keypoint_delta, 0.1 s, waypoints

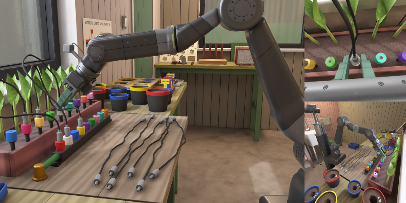R -275 205 891, -64 75 13, 19 0 98, 24. Base. Camera 314, 0 22 98, 100 0 0

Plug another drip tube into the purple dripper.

R519473496499498500499498500 B500500500
